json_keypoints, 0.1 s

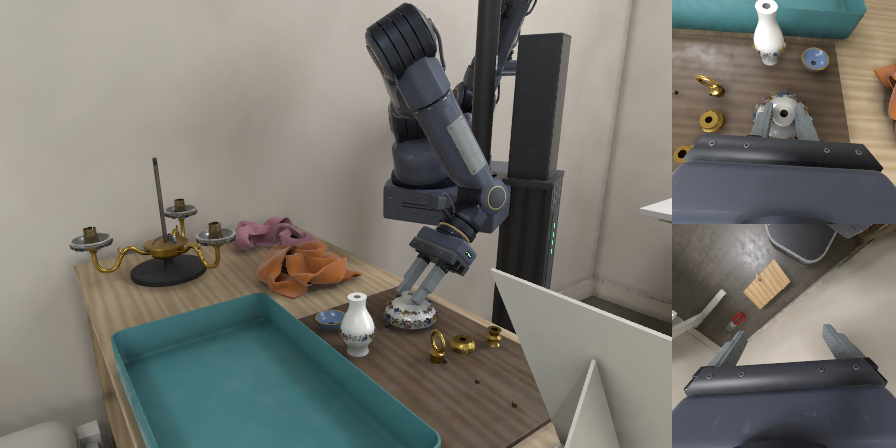R 41 -439 346, 0 0 -100, 87 50 0, 110. L -66 509 61, 33 64 -69, 89 -46 0, 31. Base. Camera -373 1233 430, 51 -81 -29, -85 -53 -2
{"right": {"points": [40.9, -438.9, 466.1, -15.1, -471.4, 345.9, 97.4, -406.4, 346.2]}, "left": {"points": [-106.2, 432.4, 143.9, -43.6, 497.2, 60.5, -89.1, 520.8, 60.5]}, "base": [0.0, 0.0, 0.000]}

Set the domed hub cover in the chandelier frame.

{"right": {"points": [41.2, -439.1, 466.0, -15.0, -471.6, 346.0, 97.5, -406.6, 346.1]}, "left": {"points": [-105.6, 432.8, 182.3, -57.1, 504.8, 98.8, -74.9, 514.0, 98.9]}}
